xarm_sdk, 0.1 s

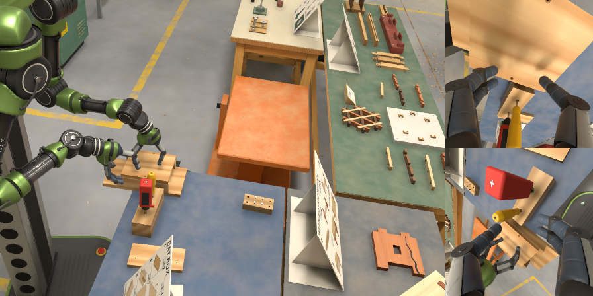R 326 -88 1002, 53 3 -85, -79 -34 -51, 57, tips 0 -38 146, 12 37 146, -12 37 147. L 390 74 907, -2 -16 -99, 100 9 -3, 68, tips 0 43 146, 12 -42 146, -12 -42 147. Base. Camera 454 -1262 2108, 13 76 -64, 99 -9 9
right.set_servo_cartesian([326.4, -88.0, 1001.9, -148.9, -9.0, -71.9])
right.set_gripper_position(388)
right.move_thumb(0.0, -37.8, 145.7)
right.move_index(11.5, 36.8, 146.4)
right.move_middle(-11.5, 36.8, 146.6)
left.set_servo_cartesian([390.0, 74.5, 907.0, -178.1, 9.2, 95.3])
left.set_gripper_position(460)
left.move_thumb(0.0, 43.2, 145.6)
left.move_index(11.5, -42.0, 146.3)
left.move_middle(-11.5, -42.3, 146.5)
base.move(0.0, 0.0, 0.0)

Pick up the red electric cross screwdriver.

right.set_servo_cartesian([331.8, -109.6, 1015.5, -142.5, -18.7, -67.4])
right.set_gripper_position(390)
right.move_thumb(0.0, -38.0, 145.7)
right.move_index(11.5, 36.6, 146.4)
right.move_middle(-11.5, 36.6, 146.6)
left.set_servo_cartesian([390.2, 74.7, 906.9, -178.1, 9.2, 95.3])
left.set_gripper_position(457)
left.move_thumb(0.0, 42.7, 145.6)
left.move_index(11.5, -42.4, 146.3)
left.move_middle(-11.5, -42.1, 146.5)
base.move(0.0, -0.1, 0.0)
